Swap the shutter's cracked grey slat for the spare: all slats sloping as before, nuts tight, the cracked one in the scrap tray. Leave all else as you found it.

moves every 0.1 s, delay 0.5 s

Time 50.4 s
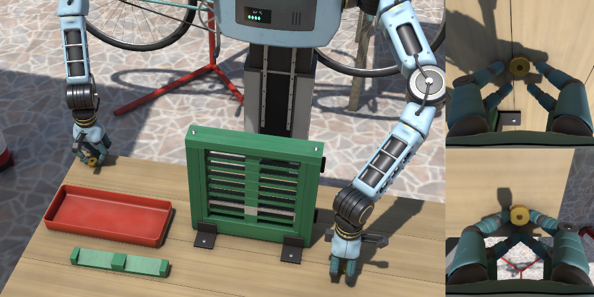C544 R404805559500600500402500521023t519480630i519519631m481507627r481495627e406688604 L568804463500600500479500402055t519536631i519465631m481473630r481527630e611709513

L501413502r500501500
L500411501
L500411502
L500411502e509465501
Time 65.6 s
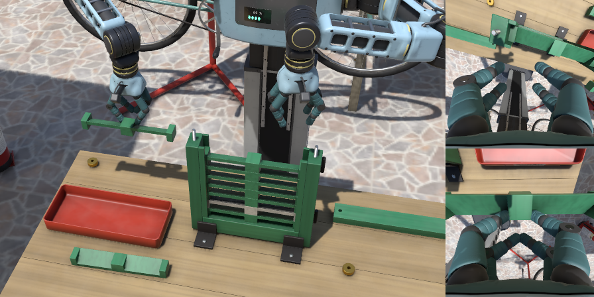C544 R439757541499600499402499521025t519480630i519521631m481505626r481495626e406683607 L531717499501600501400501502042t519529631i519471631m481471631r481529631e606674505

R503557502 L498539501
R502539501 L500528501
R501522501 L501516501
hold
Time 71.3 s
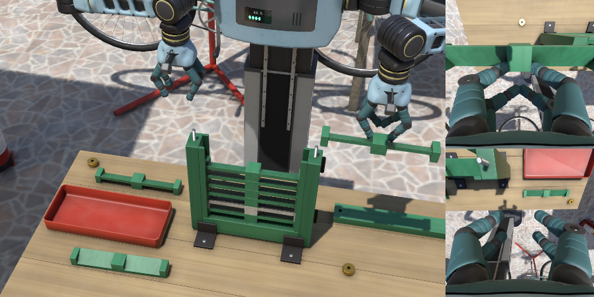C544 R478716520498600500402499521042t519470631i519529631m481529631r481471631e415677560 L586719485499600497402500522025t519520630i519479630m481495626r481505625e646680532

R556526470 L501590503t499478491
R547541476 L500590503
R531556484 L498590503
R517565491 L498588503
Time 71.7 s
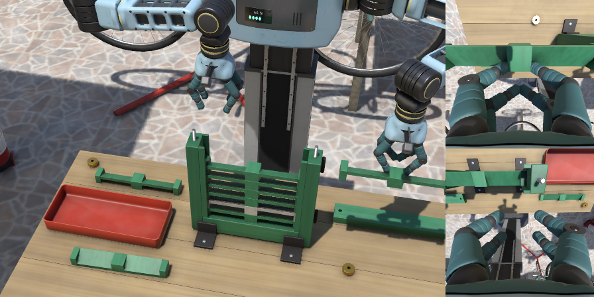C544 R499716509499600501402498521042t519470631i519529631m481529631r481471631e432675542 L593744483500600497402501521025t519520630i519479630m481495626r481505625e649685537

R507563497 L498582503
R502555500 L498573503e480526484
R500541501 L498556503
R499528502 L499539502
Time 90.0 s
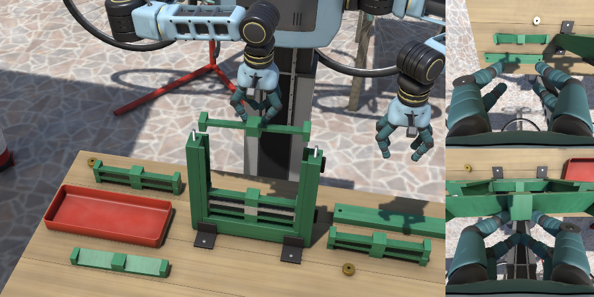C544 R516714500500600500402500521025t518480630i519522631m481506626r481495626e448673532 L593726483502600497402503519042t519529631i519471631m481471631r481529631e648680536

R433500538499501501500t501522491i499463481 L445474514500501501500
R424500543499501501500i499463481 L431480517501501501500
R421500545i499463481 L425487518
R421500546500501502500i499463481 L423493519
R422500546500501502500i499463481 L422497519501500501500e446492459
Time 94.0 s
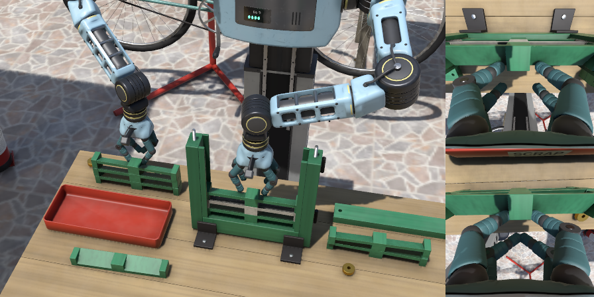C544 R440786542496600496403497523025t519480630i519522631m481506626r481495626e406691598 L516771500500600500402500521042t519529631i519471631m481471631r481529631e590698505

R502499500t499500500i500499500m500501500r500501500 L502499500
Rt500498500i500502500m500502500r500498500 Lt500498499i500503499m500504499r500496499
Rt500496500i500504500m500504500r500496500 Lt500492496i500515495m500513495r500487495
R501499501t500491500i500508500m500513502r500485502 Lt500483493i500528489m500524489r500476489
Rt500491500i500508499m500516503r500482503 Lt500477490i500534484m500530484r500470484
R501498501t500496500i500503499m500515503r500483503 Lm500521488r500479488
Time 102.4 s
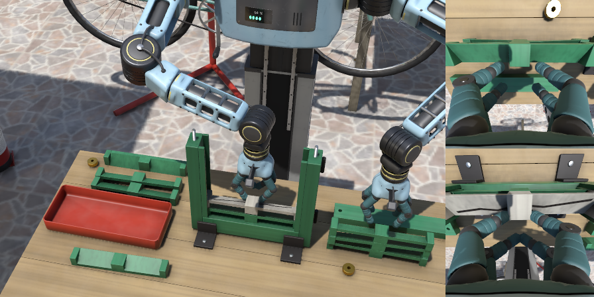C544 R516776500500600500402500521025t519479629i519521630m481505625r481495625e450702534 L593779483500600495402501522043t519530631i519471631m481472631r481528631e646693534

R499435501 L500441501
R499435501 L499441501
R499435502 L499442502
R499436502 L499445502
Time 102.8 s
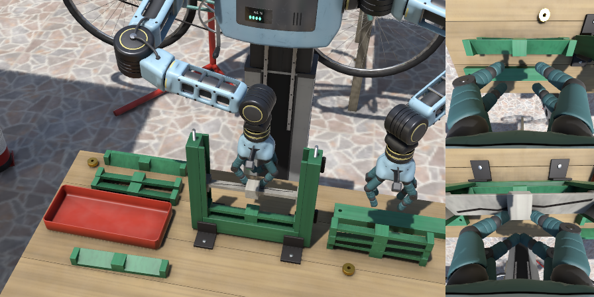C544 R516759500500600500402500521025t519480629i519521630m481505625r481495625e448694533 L593762483500600495402501522043t519529631i519471631m481471631r481529631e649688537

R499437502 L499451502
R500443502 L499460501
R500452501 L499470501
R499468501 L499481501
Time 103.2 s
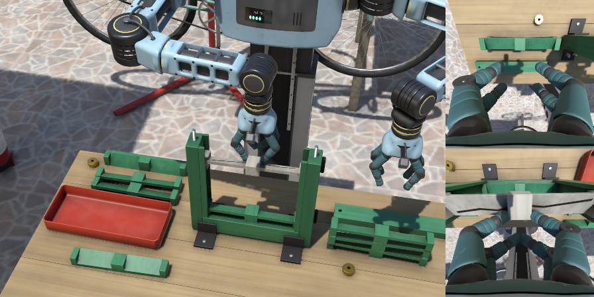C544 R516739500500600500402500521025t519480629i519521630m481505625r481495625e447685532 L593744483500600495402501522043t519529631i519471631m481471631r481529631e650684538

R499482501
hold
hold
hold
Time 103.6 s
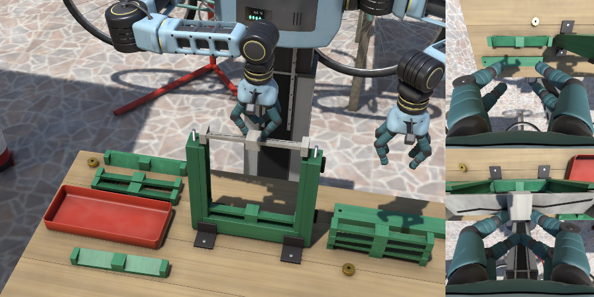C544 R516720500500600500402500521025t519480629i519521630m481505625r481495625e448677532 L593730483500600495402501522043t519529631i519471631m481471631r481529631e649682538

hold
R484499509 L500496501
R468499517499501500500e469499515 L500494501e498495500
R447498527e450491529 L499490502
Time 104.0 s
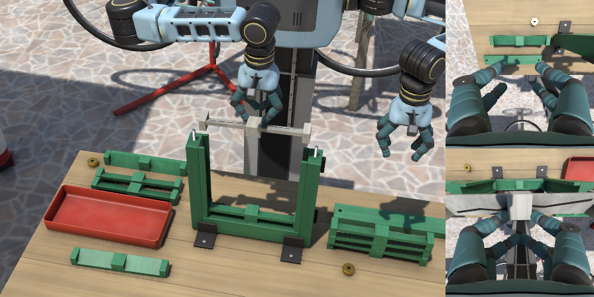C544 R516714500500600500402500521025t519480629i519521630m481505625r481495625e449675532 L593726483500600496402501522043t519529631i519471631m481471631r481529631e649682537

R433497534499502500500e439492541 L498488503501500500500
R424497539500503501500e435497551 L498486503
R421498541e437503559 L499485503501499500500
R420498541501503501500e442504567 L499485503502499499500
R420498541501502501500 L499485503
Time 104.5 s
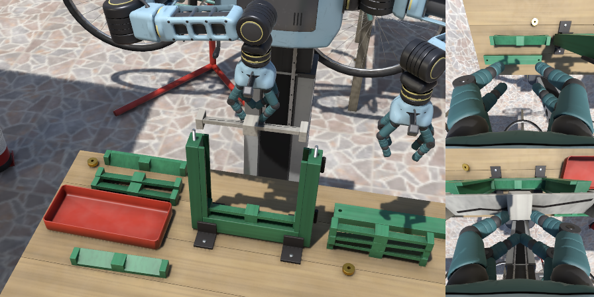C544 R509713503500600499402500521025t519480629i519521630m481505625r481495625e441674536 L594725483500600495402501522043t519529631i519471631m481471631r481529631e649681537

R419498541500503501500 L499486503
R419498542 L499487504501499500500
R419498542500503502500 L499489505
R420498542 L499491504501499500500
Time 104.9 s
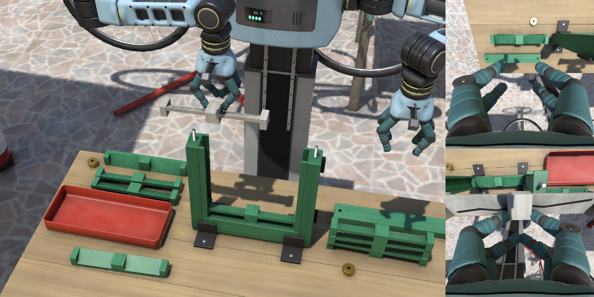C544 R489713513500600498403500524025t519480629i519521630m481505625r481495625e421673553 L593721484499600497402500522043t519529631i519471631m481471631r481529631e649680537

R420498542501503502500 L499493504
R421497541501503502500 L500494503
R426498539 L500495503501500500500
R435498535500502502500 L500496504
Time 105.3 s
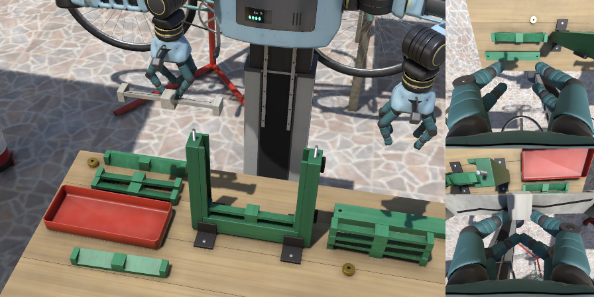C544 R464712524500600497404501526025t519480629i519521630m481505625r481495625e408677579 L593717484500600498402500521043t519529631i519471631m481471631r481529631e648679536

R450498527 L500496504
R465498519 L500497504
R479499512501501501500
hold
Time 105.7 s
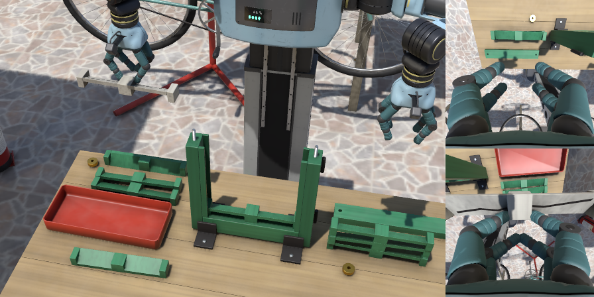C544 R439712536499600497404500529025t519480629i519521630m481505625r481495625e406679606 L593715485500600499402500520043t519529631i519471631m481471631r481529631e648679535

hold
hold
hold
hold
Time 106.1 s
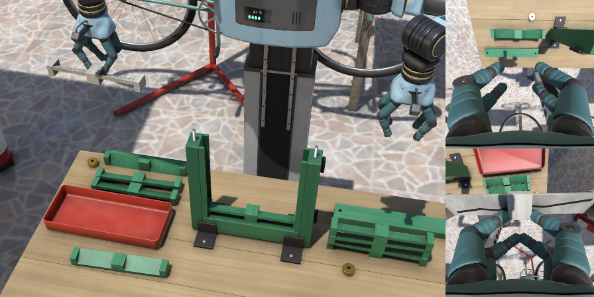C544 R423711544498600497405499530025t519480629i519521630m481505625r481495625e409680617 L592714486500600500402500520043t519529631i519471631m481471631r481529631e648678535

Rt500521492i500465482m500484491
hold
R502499500 L502500501
hold
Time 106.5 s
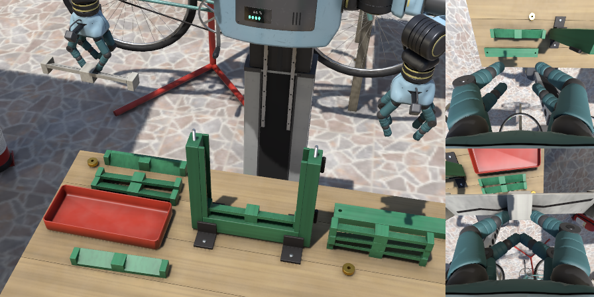C544 R421711545497600498405498531025t519480629i519521630m481505625r481495625e409680618 L592714486500600500402500520043t519529631i519471631m481471631r481529631e648678535

hold
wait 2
B501500501
B508500504
B520501510
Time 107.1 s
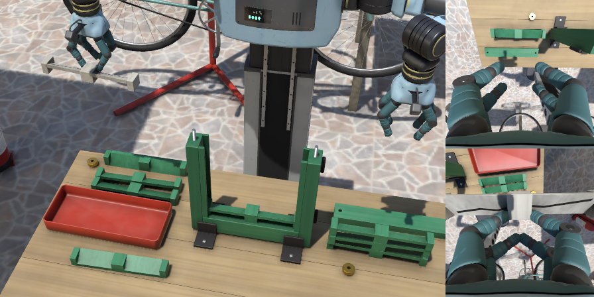C544 R422711545497600498405498531025t519479630i519521630m481505625r481495625e409680617 L593714486500600500402500520043t519529631i519471631m481471631r481529631e648678536

B533502516
B543502520
B547502522
B545502522
B537502519
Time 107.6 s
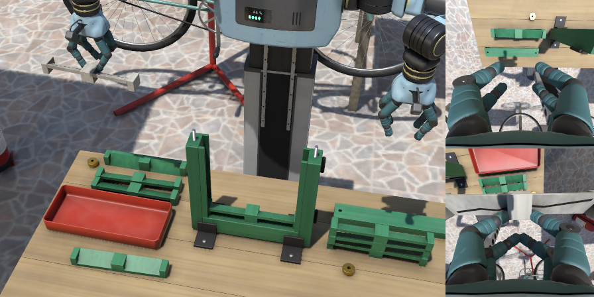C544 R422711543497600498405498530025t519479630i519521630m481505625r481495625e408680612 L593713486500600499402500519043t519529631i519471631m481471631r481529631e648678533

B526501513
B512501506
hold
R500499505499500500500
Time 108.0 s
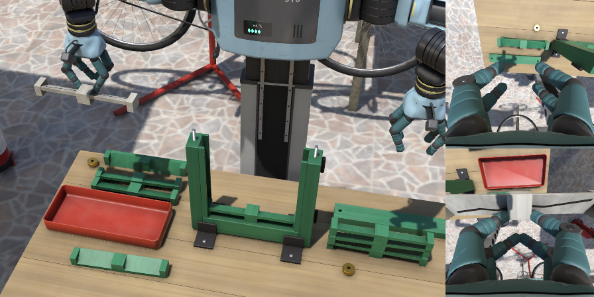C544 R423711517498600498403498525025t519479630i519521630m481505625r481495625e405680585 L597714470500600500401500513043t519529631i519471631m481471631r481529631e650678522

hold
hold
hold
hold
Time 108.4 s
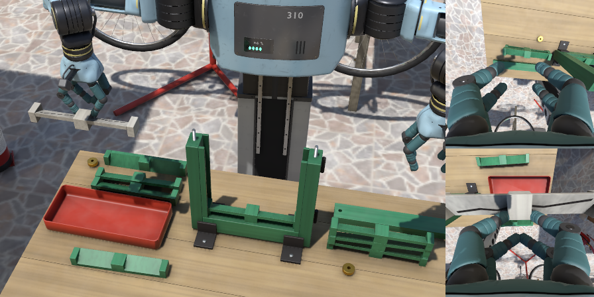C544 R425711504498600498402498521025t519479630i519521630m481505625r481495625e405680576 L600714463500600500401500510043t519529631i519471631m481471631r481529631e651678519

hold
hold
R500513503
R499530502
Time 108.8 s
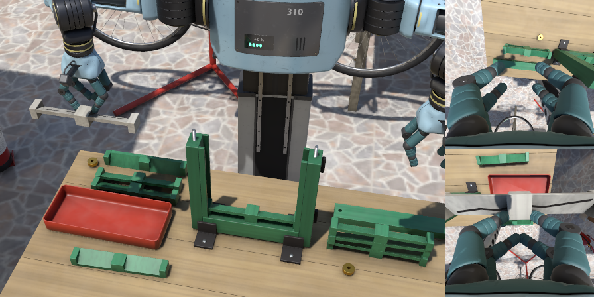C544 R424711505498600498402498521025t519479630i519521630m481505625r481495625e404680576 L600714464500600500401500510043t519529631i519471631m481471631r481529631e651678518

R498550502
R498563503
R498572505
R499576505e502499506
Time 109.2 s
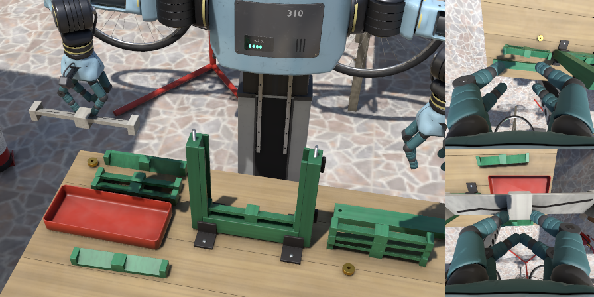C544 R424711505498600497402498522025t519479630i519521630m481505625r481495625e405680576 L600714464500600500401500510043t519529631i519471631m481471631r481529631e651678518

R499578505e499502500
R500579504
R500580503
R500580503
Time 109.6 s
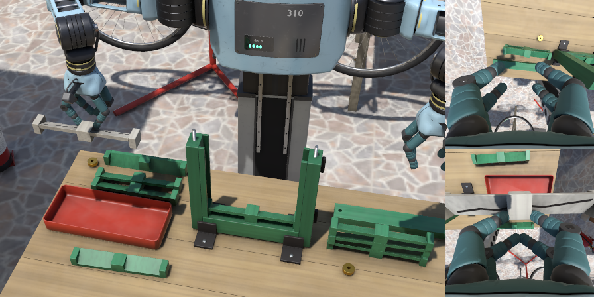C544 R424727505498600498402498522025t519479630i519521630m481505625r481495625e406680580 L600714464500600500401500510043t519529631i519471631m481471631r481529631e651678518

R501578502
R501574502
R501562502
R501548502
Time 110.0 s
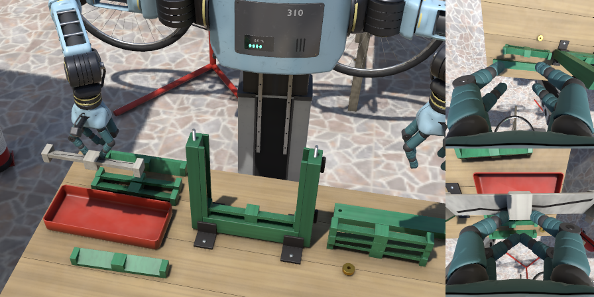C544 R423751506498600498402498522025t518479630i519521630m481505625r481495625e405680579 L600714464500600500401500510043t519529631i519471631m481471631r481529631e651678518

R501530502
hold
hold
R500501501
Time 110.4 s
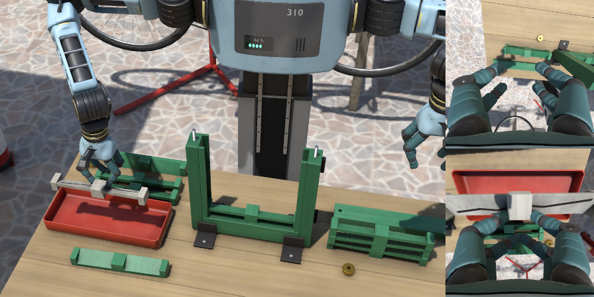C544 R423775506498600498402498522025t518479630i519521630m481505625r481495625e403683569 L600714464500600500401500510043t519529631i519471631m481471631r481529631e651678518

hold
hold
hold
R500511501500501500500
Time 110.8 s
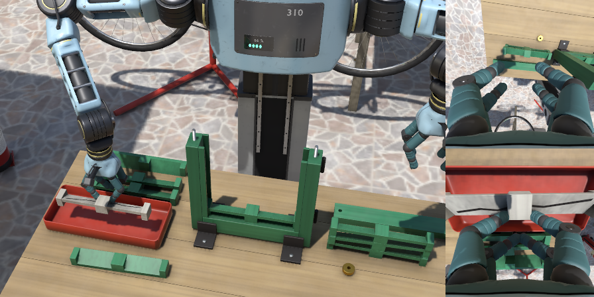C544 R423785507498600498402498521025t518479630i519521630m481505625r481495625e403685565 L600714464500600500401500510043t519529631i519471631m481471631r481529631e651678518

R500524501
R500534501
R500537501
R500531501
R501524502
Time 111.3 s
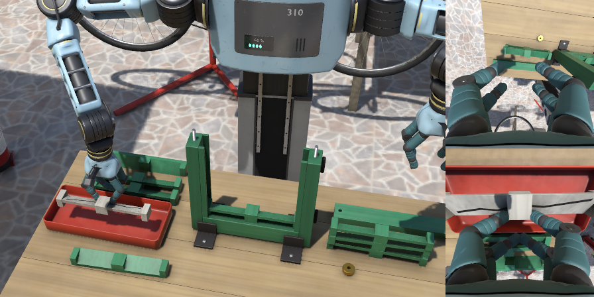C544 R423786506498600498402498522025t518479630i519521630m481505625r481495625e403685565 L600714464500600500401500510043t519529631i519471631m481471631r481529631e651678518

R501514502
hold
hold
hold
